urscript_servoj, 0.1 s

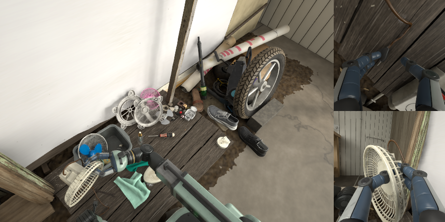R joints -2 81 73 109 -74 -24, 610 68 518, 30 92 26, 92 -34 16, 0, tips 0 7 138, 12 16 149, -12 16 149. L joints 2 72 52 1 -67 39, 523 184 141, 10 -1 -100, -75 -66 -7, 51, tips 0 34 145, 12 -26 145, -12 -42 148. Torso joints 19. Camera 250 83 1340, 36 -43 -82, -68 -72 8
servoj([-0.0288, 1.4190, 0.073, 1.8969, -1.2873, -0.4127]) # right
rq_move(255) # right
set_thumb([0.000, 0.007, 0.138]) # right
set_index([0.012, 0.016, 0.149]) # right
set_middle([-0.012, 0.016, 0.149]) # right
servoj([0.0372, 1.2597, 0.052, 0.0160, -1.1625, 0.6783]) # left
rq_move(152) # left
set_thumb([0.000, 0.034, 0.145]) # left
set_index([0.012, -0.026, 0.145]) # left
set_middle([-0.012, -0.042, 0.148]) # left
set_torso([0.019])

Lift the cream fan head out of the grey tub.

servoj([-0.0386, 1.4285, 0.058, 1.9206, -1.2227, -0.4258]) # right
set_thumb([0.000, 0.026, 0.123]) # right
set_index([0.012, -0.016, 0.131]) # right
set_middle([-0.012, -0.017, 0.132]) # right
servoj([0.1349, 1.3234, 0.043, 0.1080, -1.2180, 0.5582]) # left
rq_move(154) # left
set_thumb([0.000, 0.035, 0.145]) # left
set_index([0.012, -0.032, 0.147]) # left
set_middle([-0.012, -0.034, 0.147]) # left
